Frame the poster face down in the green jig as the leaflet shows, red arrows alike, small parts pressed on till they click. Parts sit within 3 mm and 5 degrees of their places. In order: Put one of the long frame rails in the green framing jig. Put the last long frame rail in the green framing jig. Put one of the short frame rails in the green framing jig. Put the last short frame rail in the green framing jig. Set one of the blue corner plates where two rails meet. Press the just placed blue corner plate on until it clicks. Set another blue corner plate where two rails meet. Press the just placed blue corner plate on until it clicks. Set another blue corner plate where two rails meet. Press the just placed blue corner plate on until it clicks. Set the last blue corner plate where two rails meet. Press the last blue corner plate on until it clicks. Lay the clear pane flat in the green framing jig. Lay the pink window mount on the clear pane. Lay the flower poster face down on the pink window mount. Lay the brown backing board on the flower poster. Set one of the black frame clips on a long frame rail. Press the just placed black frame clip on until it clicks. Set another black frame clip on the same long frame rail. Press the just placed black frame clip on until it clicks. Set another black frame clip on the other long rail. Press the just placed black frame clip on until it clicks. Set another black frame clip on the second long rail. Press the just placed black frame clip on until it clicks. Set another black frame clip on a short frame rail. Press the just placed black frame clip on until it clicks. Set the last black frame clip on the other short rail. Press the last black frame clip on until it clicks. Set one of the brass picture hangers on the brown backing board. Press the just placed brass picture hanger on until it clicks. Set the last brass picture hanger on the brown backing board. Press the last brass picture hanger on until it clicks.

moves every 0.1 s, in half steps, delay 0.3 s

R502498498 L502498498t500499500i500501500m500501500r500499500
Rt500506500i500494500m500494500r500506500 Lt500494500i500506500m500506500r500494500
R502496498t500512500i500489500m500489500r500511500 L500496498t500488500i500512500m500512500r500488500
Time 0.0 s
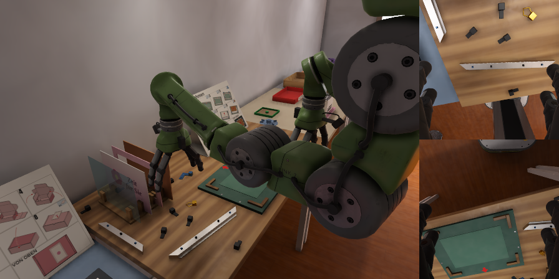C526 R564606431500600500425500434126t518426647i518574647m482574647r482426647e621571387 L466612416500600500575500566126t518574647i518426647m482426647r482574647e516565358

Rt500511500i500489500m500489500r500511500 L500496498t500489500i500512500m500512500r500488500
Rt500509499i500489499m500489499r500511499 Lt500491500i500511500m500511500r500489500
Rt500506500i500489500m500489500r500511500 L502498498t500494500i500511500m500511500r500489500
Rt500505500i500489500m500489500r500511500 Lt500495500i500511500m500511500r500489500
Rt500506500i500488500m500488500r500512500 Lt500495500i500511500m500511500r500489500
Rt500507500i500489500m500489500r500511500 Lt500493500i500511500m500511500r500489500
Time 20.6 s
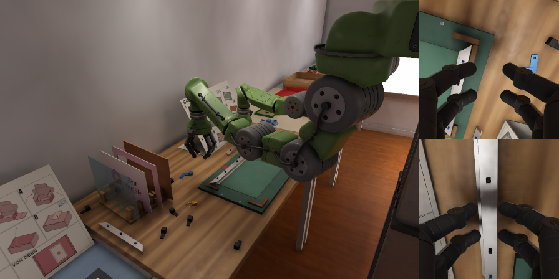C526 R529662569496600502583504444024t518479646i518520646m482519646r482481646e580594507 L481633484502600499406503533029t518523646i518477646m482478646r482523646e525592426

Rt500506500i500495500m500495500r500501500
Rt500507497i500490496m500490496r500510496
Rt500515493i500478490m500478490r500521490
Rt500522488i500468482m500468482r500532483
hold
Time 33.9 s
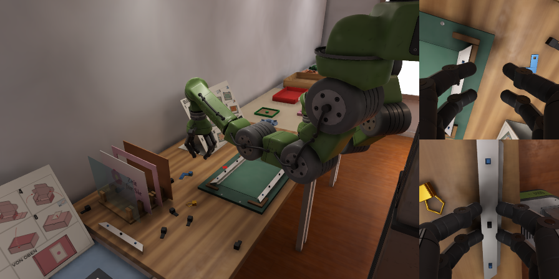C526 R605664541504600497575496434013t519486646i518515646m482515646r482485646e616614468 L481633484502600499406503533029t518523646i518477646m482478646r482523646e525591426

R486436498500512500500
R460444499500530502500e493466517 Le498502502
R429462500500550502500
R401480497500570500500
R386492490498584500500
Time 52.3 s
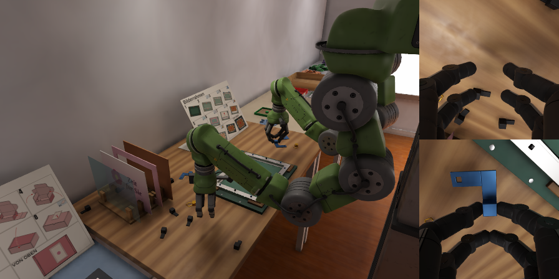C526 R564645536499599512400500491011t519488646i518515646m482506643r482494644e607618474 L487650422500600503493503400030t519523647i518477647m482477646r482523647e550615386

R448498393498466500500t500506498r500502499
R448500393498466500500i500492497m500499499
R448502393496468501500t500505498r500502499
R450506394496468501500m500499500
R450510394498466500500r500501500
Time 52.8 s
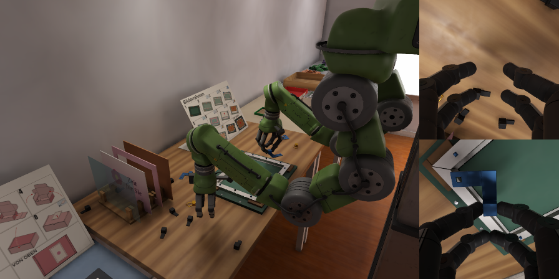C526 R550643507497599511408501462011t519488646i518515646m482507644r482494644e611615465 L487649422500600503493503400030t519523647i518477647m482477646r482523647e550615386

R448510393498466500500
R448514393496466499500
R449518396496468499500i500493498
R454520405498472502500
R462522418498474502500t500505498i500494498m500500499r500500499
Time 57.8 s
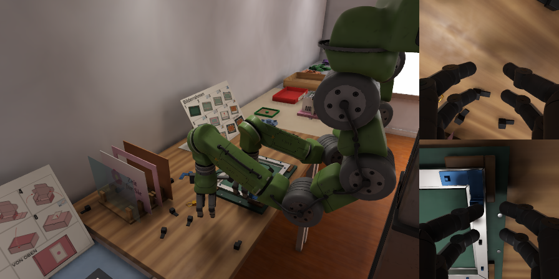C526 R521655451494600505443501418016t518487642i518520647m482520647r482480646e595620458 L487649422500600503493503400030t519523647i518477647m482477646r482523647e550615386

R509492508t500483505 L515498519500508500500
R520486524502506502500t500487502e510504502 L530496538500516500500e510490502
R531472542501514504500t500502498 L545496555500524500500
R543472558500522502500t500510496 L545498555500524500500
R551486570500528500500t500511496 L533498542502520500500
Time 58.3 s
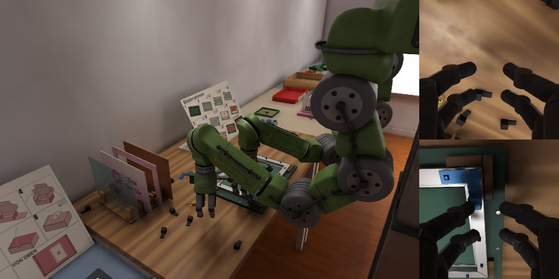C526 R521654451495600505443502418032t518472651i518520647m482520647r482480646e595619458 L487650423500600503490503400030t519523647i518477647m482477646r482523647e550615386

R545496565500524500500 L520498526502512500500
R532500548500518500500 L508500510
R519502528502512500500
R508502510
Re512464500 Le505478495
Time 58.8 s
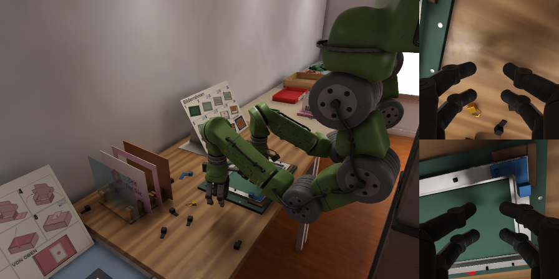C526 R532649467495600506428500431025t518479647i518520647m482520647r482480646e605618462 L497649436500600503472503404030t519523647i518477647m482477646r482523647e552614388

Re510462500
hold
hold
B503498500
B512493500
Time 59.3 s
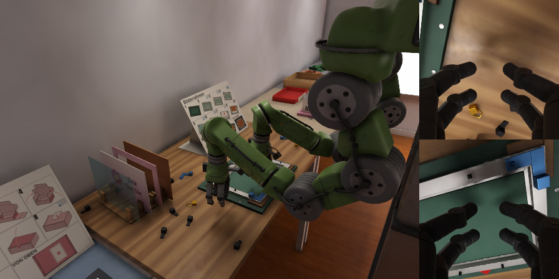C526 R534649470495600507424501435024t518480647i518520647m482520647r482480646e607619462 L497649436501600503472503404030t519523647i518477647m482477646r482523647e553611387

L502500502 B524487499
B535480499
B544475499
B550472499
B552471498
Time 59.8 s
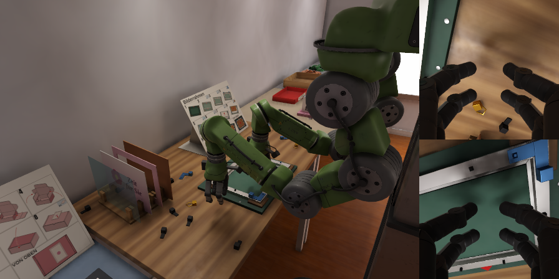C526 R532648474495600508424501435024t518480647i518520647m482520647r482480646e604619467 L495649439500600504472504404030t519523647i518477647m482477646r482523647e550612392

B549471499
B544474499
R505496493500500500500 B536480499
B526486499
B514492500
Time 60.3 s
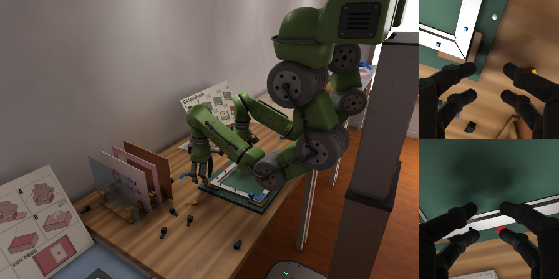C526 R518650504495600507424501435024t518480647i518520647m482520647r482480646e592619495 L481650470501600503472503404030t519523647i518477647m482477646r482523647e537612420

hold
hold
hold
hold
hold
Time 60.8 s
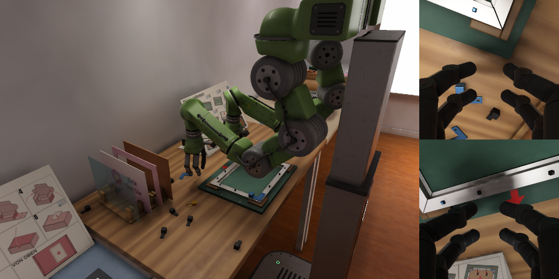C526 R513649517495600506424501435024t518480647i518520647m482520647r482480646e586618507 L475650482501600503472503404030t519523647i518477647m482477646r482523647e532612433

R499502506
hold
hold
hold
hold
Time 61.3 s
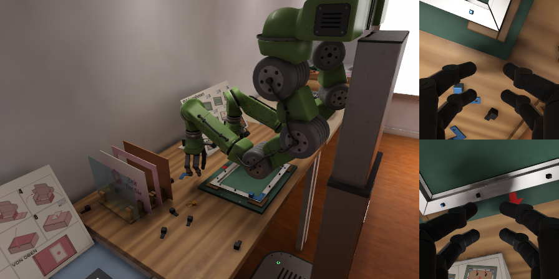C526 R513649516495600507424501435024t518480647i518520647m482520647r482480646e586618507 L475650482501600503472503404030t519523647i518477647m482477646r482523647e531612433

L490496510500508502500
L473492526500516502500e476486522
L454486545502530502500e459478537
L437482556501540504500e445476549
L428484564503546507500e437478556
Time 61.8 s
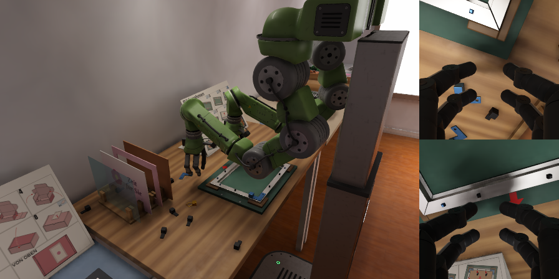C526 R513649516495600507424501435024t518480647i518520647m482520647r482480646e586618507 L475649482500600503469503405030t519523647i518477647m482477646r482523647e530611434

L425486570503550507500
L422492572505552509500
L420498573505552507500
L420506573505552507500
L423512570507550507500
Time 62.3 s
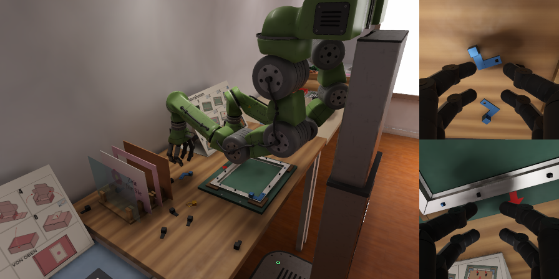C526 R513649516495600507424501435024t518480647i518520647m482520647r482480646e586618507 L457646498499600504437502423030t519523647i518477647m482477646r482523647e515605447

L430518565507546507500
L437520556507540505500
L457518539505528505500
L476514520503516505500
L492508509
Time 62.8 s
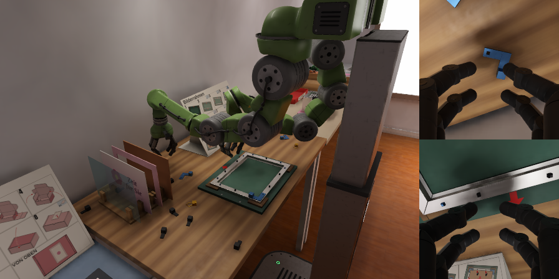C526 R513649516495600507424501435024t518480647i518520647m482520647r482480646e586618507 L436649517497600509408501460030t519523647i518477647m482477646r482523647e496596462

hold
L502498498502500500500
hold
L500502498
L500516500500502500500
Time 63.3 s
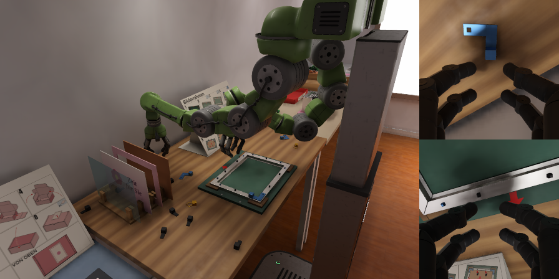C526 R513649516495600507424501435024t518480647i518520647m482520647r482480646e586618507 L429652524497599511404500473030t519523647i518477647m482477646r482523647e491592467

L500532500
L500540498502502502500
L500538498502502502500t500497500i500503500m500502500r500497500
L500530498t500495500i500505500m500508500r500492500
L502520498t500495500i500505500m500507500r500495500
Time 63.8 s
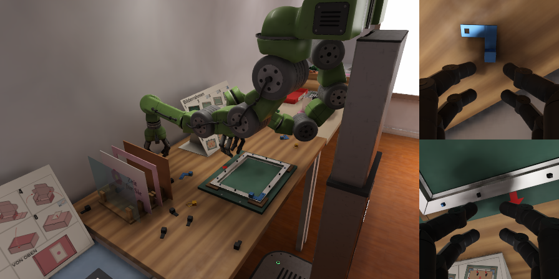C526 R513649516495600507424501435024t518480647i518520647m482520647r482480646e586618507 L429656524497599511403500475030t519523647i518477647m482477646r482523647e490592467

L502510498t500495500i500505500m500505500r500495500
L502504498t500495500i500505500m500505500r500495500
Lt500498499i500503499m500503499r500497499
Lt500491497i500513495m500514495r500486495
Lt500497499i500504499m500503499r500496499
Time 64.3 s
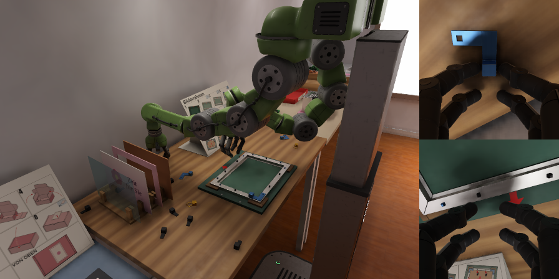C526 R513649516495600507424501435024t518480647i518520647m482520647r482480646e586618507 L429663523497599512403500475019t519517647i518482647m482484647r482517647e490594467

Lt500489496i500515494m500513495r500486495
Lt500482492i500525488m500519490r500481490
Lt500480490i500529484m500523487r500478487
L502496498t500483492i500525488m500517491r500483491
L502484498t500485494i500521491m500513494r500487494
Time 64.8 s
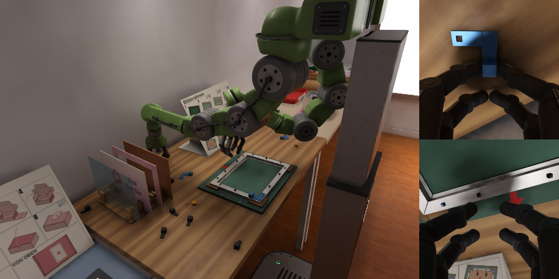C526 R513649516495600507424501435024t518480647i518520647m482520647r482480646e586618507 L429664523497599512403500475012t519514646i518486646m482492644r482507644e490594467

L504468499t500487495i500519492m500511495r500489495
L509448497500502500500t500488495i500518492m500510495r500490495
L516432493500506500500t500490496i500516494m500508497r500492497
L540434479498514500500t500492497i500513495m500505498r500495498
L565444463498522500500t500493497i500511496m500503499r500497499
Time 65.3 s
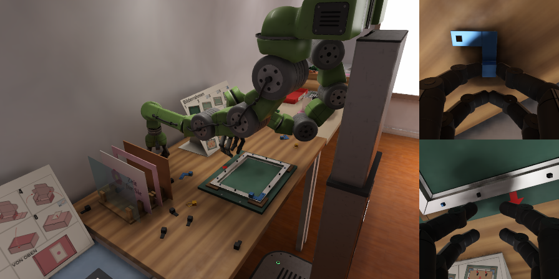C526 R513649516495600507424501435024t518480647i518520647m482520647r482480646e586618507 L429660523497599512403500475010t519513646i518486646m482495643r482506644e491594466

L590460451498530498500t500494498i500509497m500501499r500498499
L607472444496536497500t500495498i500507498m500499500r500501500
L614484441496538497500t500496498i500506498
L612492439496540497500t500496499m500499501r500502501
L612500439496540497500i500506498
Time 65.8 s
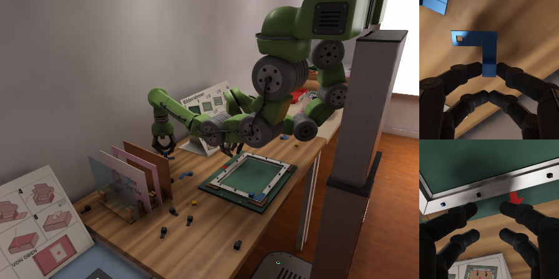C526 R513649516495600507424501435024t518480647i518520647m482520647r482480646e586618507 L442645516498599513400499491011t519513646i518486646m482494644r482506644e501598459

L614506439496540499500t500494498i500509497m500502499r500498499
L614514439496540499500t500495498i500508497m500502499r500498499
L610518440496538497500t500496498i500506498m500499500r500500499
L603524445496536497500t500497499i500504499r500502501
L590530451498532498500m500497501
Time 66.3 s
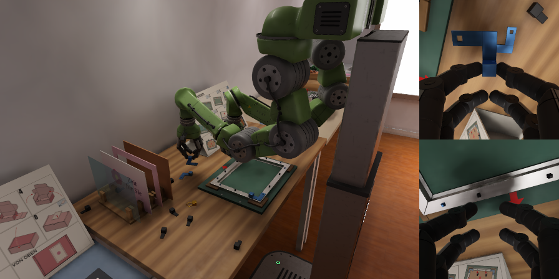C526 R513649516495600507424501435024t518480647i518520647m482520647r482480646e586618507 L473643500502599511404499527012t519514647i518486647m482492645r482508645e524604441

L563528466498522498500t500495498i500507498m500501500r500499500
L536520480498512500500
L516512491498506500500
Lt500496499i500506498m500499500r500501500
L502500500t500497499i500505498
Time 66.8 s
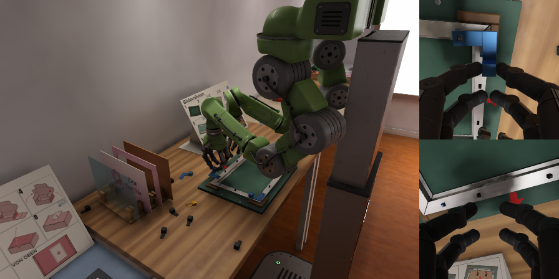C526 R513649516495600507424501435024t518480647i518520647m482520647r482480646e586618507 L497649487505600508416499554013t519514647i518485647m482491645r482509645e541606424

hold
L502500500t500498499i500504499m500498501r500502501
L500510500498500500500t500497498i500505498m500500501r500501500
L498520500496500499500t500495498i500507498m500501500r500499500
L500520500496500499500i500508497m500503499r500497499
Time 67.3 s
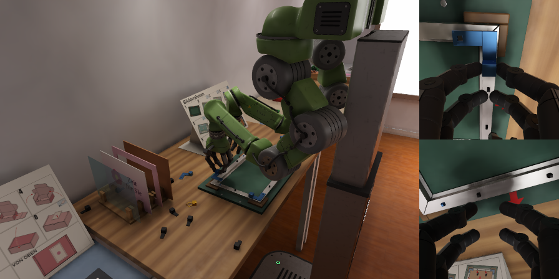C526 R513649516495600507424501435024t518480647i518520647m482520647r482480646e586618507 L499651486505600507417500556012t519514647i518485647m482491645r482509645e542607422

L502516500m500504498r500496498
L502512500t500499499i500502499m500501500r500499500
L502510498t500501500i500499500m500497501r500503501
L500506498t500502500i500498500m500496501r500504501
L500502498t500502500i500498500m500496501r500504501
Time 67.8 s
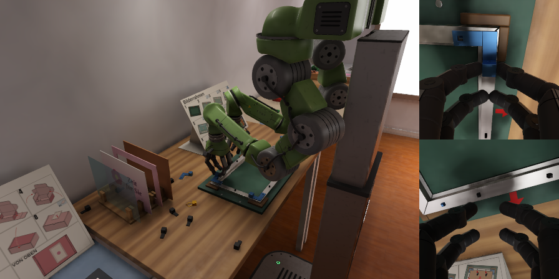C526 R513649516495600507424501435024t518480647i518520647m482520647r482480646e586618507 L499655486506600505417502556012t519514646i518486647m482493645r482507644e541608423

Lt500503500i500497500m500496500r500504500
L502500500t500504500i500496500m500493500r500506500
Lm500492501r500507501
Lr500506501
L502496498m500496501r500504501
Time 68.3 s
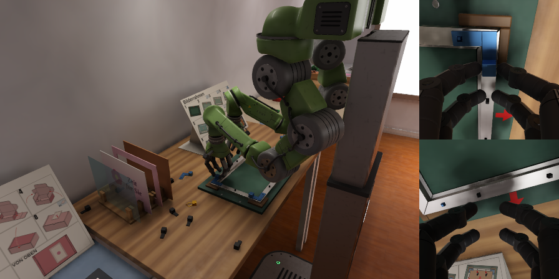C526 R513649516495600507424501435024t518480647i518520647m482520647r482480646e586618507 L499657486506600505417502556018t519517646i518483647m482489646r482511645e541609423

Re500502500 L505486497502500502500r500503501e505488495
L511476494
L523480486502500502500
L530490479
L521500485
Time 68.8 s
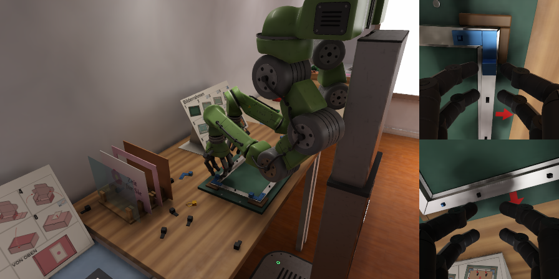C526 R513649516495600507424501435024t518480647i518520647m482520647r482480646e586618507 L499656486505600506417501556024t519520646i518480647m482481646r482519646e542608423

L505508497
L498516502
L498524500
L500532498t500504502
L503538496
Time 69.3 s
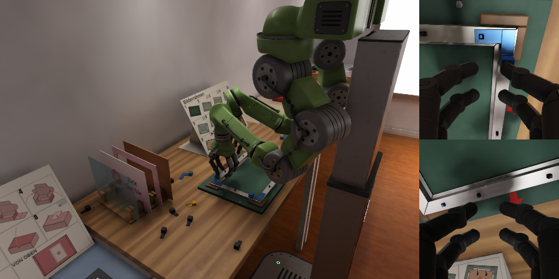C526 R513649516495600507424501435024t518480647i518520647m482520647r482480646e586618507 L503654483504600506417500556023t519519646i518480647m482481647r482520647e545607418

Lt500509505
Lt500512507
L506532491t499514508
Lt499515508
Rt500497500i500503500m500503500r500497500 L506530491t499517508
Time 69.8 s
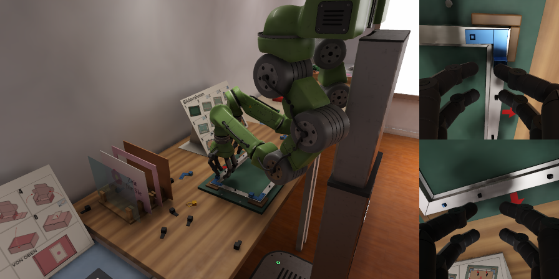C526 R514649516495600507424501435024t518480647i518520647m482520647r482480646e586618507 L502655484501600507417497556016t519512642i518480647m482481647r482520647e545608418

L505512495499500496500t499519508
R499500504500502500500t500498500 L502494500500500500500t500520508
R507498516500512500500 L497488504t500520507
R519496532500524500500 L497480504t500513503
R537494555502542500500 L502454502t500494498
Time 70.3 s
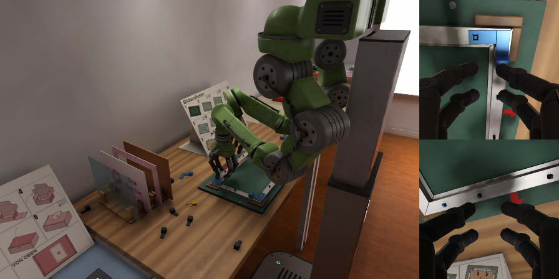C526 R514649516495600507424501435029t518477647i518522647m482522647r482478646e586619507 L503654483499600506417496556021t518517646i518480647m482481647r482520647e545607418

R554492576502556500500 L504428501t500488496
R564494588502562500500 L504414499t500488496
R565496593504562501500 L502414498
R564498597504560501500 L500432500e491474515
R564502597504558501500 L500458500e492490513
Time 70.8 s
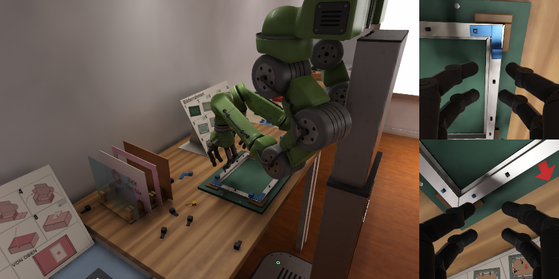C526 R522648530498600508406500466029t518477647i518523647m482523647r482477646e591617508 L502642484500600507417496556029t518524648i518480647m482481647r482520647e544603419

R565504595504560499500 L500478500
R569502591502564498500 L500494498
R576502585502568498500
R583504580504574499500
R591502571504578499500
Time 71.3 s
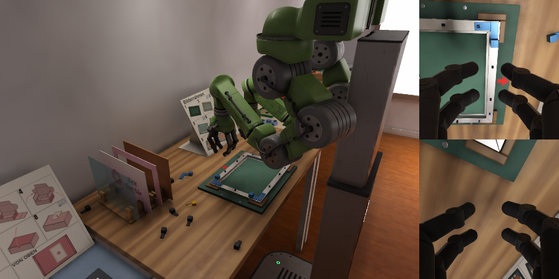C526 R540648556502599510403500523030t518477647i518523647m482523647r482477646e595617507 L502629484500600507417496556025t518521647i518480647m482481647r482520647e542597422

R597502560502578498500
R605504547500574498500
R607506537500568498500
R603508526501560496500
R592510520503550496500
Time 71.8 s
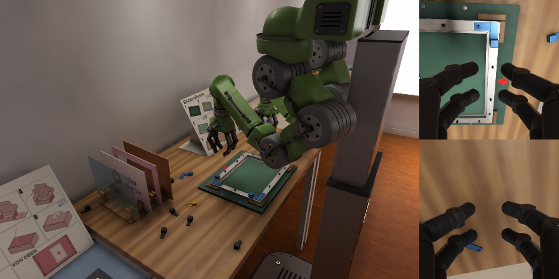C526 R565649576509599506441500581030t518477647i518523647m482523647r482477646e594616510 L502629484500600507417497556025t518521647i518480647m482481647r482520647e542597422

R565510511502534498500
R538508505500520498500
R516506501
R506502501500502498500
hold
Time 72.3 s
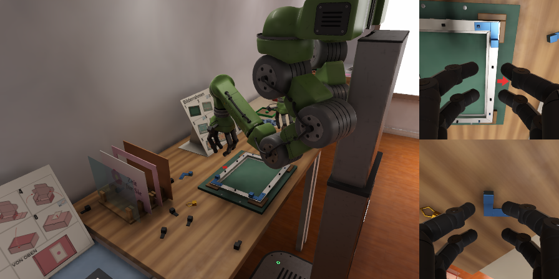C526 R587652581511599502483500598030t518477647i518523647m482523647r482477646e595617510 L502629484500600507417497556025t518521647i518480647m482481647r482520647e542597422

hold
hold
hold
R498498498
hold
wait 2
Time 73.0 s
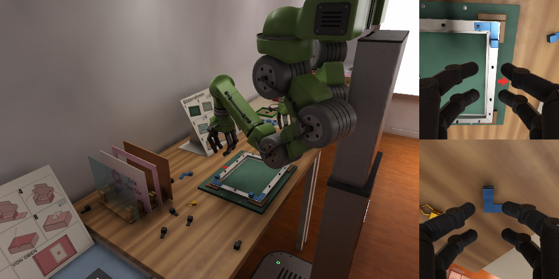C526 R589652582512599501485500599030t518477647i518523647m482523647r482477646e595617510 L502629484500600507417497556025t518521647i518480647m482481647r482520647e542597422

R502518498
R502536498502502502500e502518490
R502540498e503512484
R500538498t500503500i500497500m500496500r500502500e502508488
R500530498t500508500i500495500m500494500r500508500
R500522498t500505500r500510500
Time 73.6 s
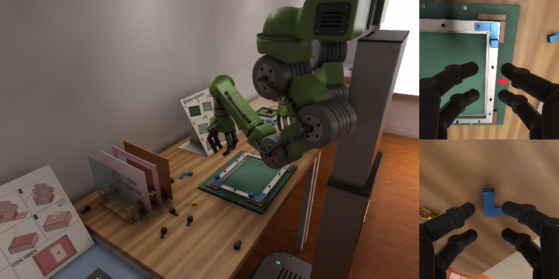C526 R589656582512599502485500599030t518477647i518523647m482523647r482477646e596620510 L502629484500600507417497556025t518521647i518480647m482481647r482520647e542597422

R500512498t500505500i500495500m500494500r500505500
Rt500504500i500495500m500495500r500504500
R500500498t500502500i500498500m500498499r500501500
Rt500506498i500491497m500491496r500510497
Rt500514494i500480491m500480491r500521491
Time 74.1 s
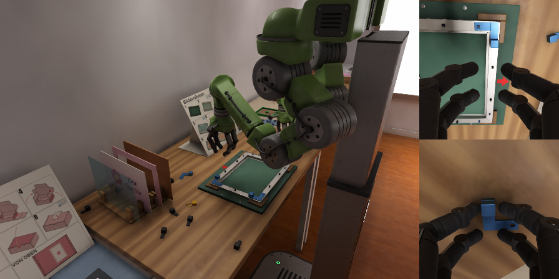C526 R589664581511599502486500599019t518483647i518518647m482517647r482485647e596622508 L502629484500600507417497556025t518521647i518480647m482481647r482520647e542597422

Rt500520490i500471485m500472485r500529484
Rt500518491i500474487m500480490r500520489
Rt500516492i500477489m500484492r500516491
Rt500514494i500480491m500487494r500513494
R500486498t500513495i500481492m500488495r500512495
